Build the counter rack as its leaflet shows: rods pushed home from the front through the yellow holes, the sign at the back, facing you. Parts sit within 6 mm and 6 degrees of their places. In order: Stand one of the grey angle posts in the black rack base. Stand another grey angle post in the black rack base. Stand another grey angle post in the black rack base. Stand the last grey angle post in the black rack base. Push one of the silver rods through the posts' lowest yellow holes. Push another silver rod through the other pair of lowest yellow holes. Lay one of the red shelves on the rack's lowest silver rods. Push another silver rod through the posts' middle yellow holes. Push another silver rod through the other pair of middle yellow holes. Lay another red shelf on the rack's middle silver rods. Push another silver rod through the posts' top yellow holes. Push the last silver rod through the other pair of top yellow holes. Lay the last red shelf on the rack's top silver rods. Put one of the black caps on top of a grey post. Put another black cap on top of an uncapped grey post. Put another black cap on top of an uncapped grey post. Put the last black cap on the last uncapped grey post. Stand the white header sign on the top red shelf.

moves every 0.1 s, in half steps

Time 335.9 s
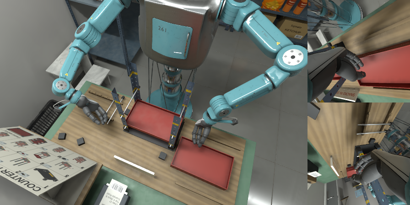C560 R441689337560515421547573550016t515531624i524562625m507562625e423647428 L552708318476562425522428434016t515469625i524438626m506438625e620622362

L519498497515522472500
L522498495518522473500
L522498495521522474500
L523498497521522474500
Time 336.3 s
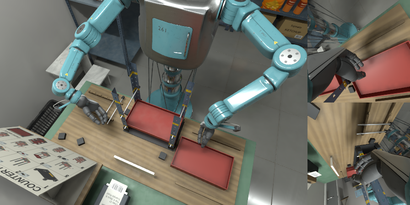C560 R441689337560515421547573550016t515531624i524562625m507562625e423647428 L557709318478575438497436423016t515469625i524438626m506438625e615620360

L523496497521522476500
L524496495522522478500
L524498495523522479500
L522502495521522480500
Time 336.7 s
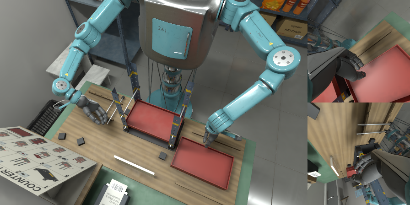C560 R441689337560515421547573550016t515531624i524562625m507562625e423647428 L562708318482587455474452416016t515469625i524438626m506438625e610620357

L521504496521520483500
L517510498518514487500
L511518499511510490500
L506522499506506495500
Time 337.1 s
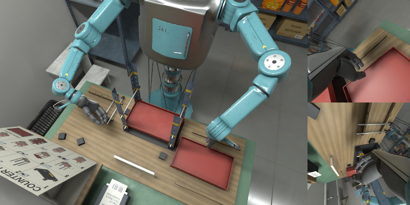C560 R441689337560515421547573550016t515531624i524562625m507562625e423647428 L565711318485593467462464415016t515469625i524438626m506438625e603622356

L502522499
L500516500
hold
hold
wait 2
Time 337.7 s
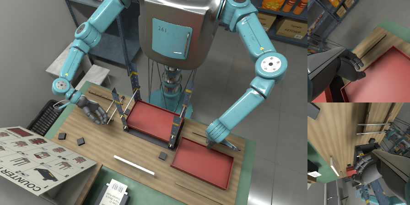C560 R441689337560515421547573550016t515531624i524562625m507562625e423647428 L565714318486593468462464415016t515469625i524438626m506438625e602624355

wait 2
L500506500
L500516500
L500530500e489512501
L500536500498498501500e486514498
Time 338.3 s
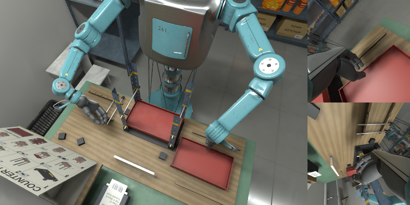C560 R441689337560515421547573550016t515531624i524562625m507562625e423647428 L565717318486593468462464415016t515469625i524438626m506438625e601626355

L500532500
L499524503
hold
hold
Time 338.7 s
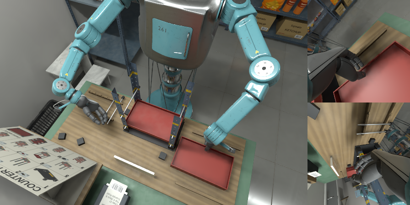C560 R441689337560515421547573550016t515531624i524562625m507562625e423647428 L565722318486593467463464415016t515469625i524438626m506438625e599629355

L500500500
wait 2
Lt500493500i500506500m500505500
hold
Lt500493500i500506500m500505500
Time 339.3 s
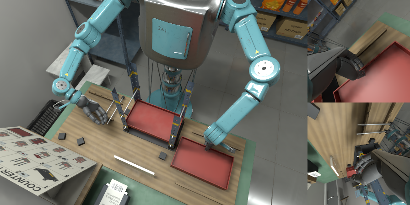C560 R441689337560515421547573550016t515531624i524562625m507562625e423647428 L565722318486593467463464415008t515464625i524442626m506441625e599629355

Lt500494500i500506500m500505500
Lt500494500i500506500m500505500
Lt500499499i499501499m500505500
Lt501491497i498505498m500502498
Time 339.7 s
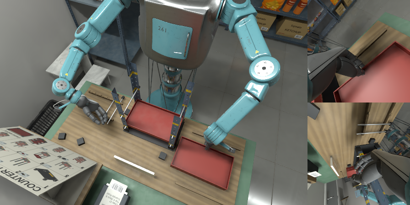C560 R441689337560515421547573550016t515531624i524562625m507562625e423647428 L565722318486593467463464415002t515462626i525445626m506445626e599628355

Lt502481493i497509496m499506496
Lt503472488i497513495m499510494
Lt504472487i497514494m499511494
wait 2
Lt505474488i497511496
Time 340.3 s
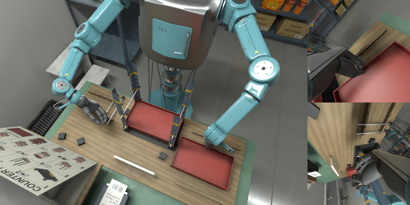C560 R441689337560515421547573550016t515531624i524562625m507562625e423647428 L565722318486593467463464414000t515459625i525446626m506445625e599629355

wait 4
Li497512495
hold
hold
hold
L500488500496500502500
L500476500495500503500
L500456500491502504500
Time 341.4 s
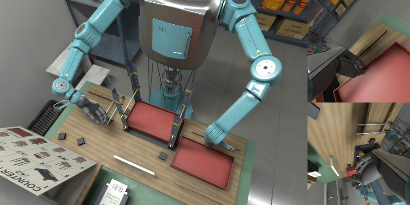C560 R441689336560515421547573550016t515531624i524562625m507562625e423647428 L565720318485593466463463415000t516460625i525446626m506445625e600627355

L502436499489502505500
L503424496487498506500
L502418490487494504500e535452507
L499406480488490504500e526450507
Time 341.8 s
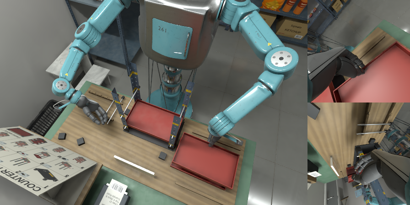C560 R441689337560515421547573550016t515531624i524562625m507562625e423647428 L566706317483590459465455418000t516460625i526446626m506445625e608618357

L495394471491484504500e516450505
L488390468493482504500e504452503
L485388470495482503500
L478388471495482503500
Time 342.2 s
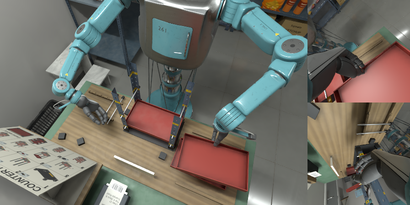C560 R441689337560515421547573550016t515531624i524562625m507562625e423647428 L564683310487587453476451416000t516460625i526446626m506445625e610608358

L474388475495484503500
L466390481496484504500e472454498
L461390488496486504500e468454498
L456390497497488504500e465452502
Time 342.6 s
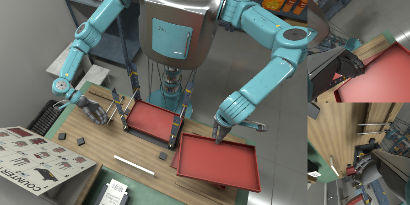C560 R441689337560515421547573550016t515531624i524562625m507562625e423647428 L557660306491586450487450415000t516460625i526446626m506445625e604599358

L453394508497490504500e463452503
L446398522497494504500
L443404533498498505500
L439414548500502504500
